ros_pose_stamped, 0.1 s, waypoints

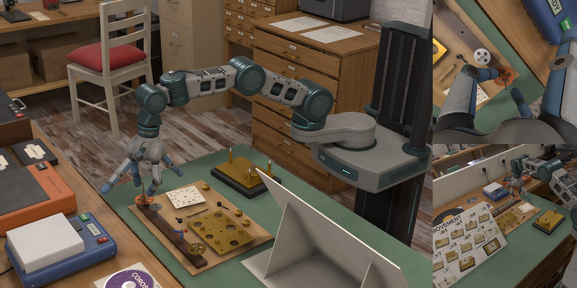R 780 -101 908, 16 1 -99, 10 -99 0, 43, tips 0 -31 158, 124 0 138, 0 31 157, -124 0 138. Base. Camera 1292 1094 1725, -47 -75 -47, -84 54 -1
pose: {position: {x: 0.7804, y: -0.1010, z: 0.9083}, orientation: {x: -0.995, y: -0.052, z: -0.083, w: 0.003}}
gripper: {position: 0.0429}
thumb: {thumb_x: 0.0000, thumb_y: -0.0311, thumb_z: 0.1576}
index: {index_x: 0.1239, index_y: 0.0000, index_z: 0.1382}
middle: {middle_x: 0.0000, middle_y: 0.0308, middle_z: 0.1573}
ring: {ring_x: -0.1243, ring_y: 0.0000, ring_z: 0.1379}
base: {forward: 0.0000, left: 0.0000, turn_left: 0.000}

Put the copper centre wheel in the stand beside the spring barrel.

pose: {position: {x: 0.7812, y: -0.1003, z: 0.8859}, orientation: {x: -0.996, y: -0.052, z: -0.079, w: 0.005}}
gripper: {position: 0.0432}
thumb: {thumb_x: 0.0000, thumb_y: -0.0312, thumb_z: 0.1570}
index: {index_x: 0.1245, index_y: 0.0000, index_z: 0.1383}
middle: {middle_x: 0.0000, middle_y: 0.0315, middle_z: 0.1574}
ring: {ring_x: -0.1244, ring_y: 0.0000, ring_z: 0.1381}
base: {forward: 0.0002, left: 0.0000, turn_left: -0.001}
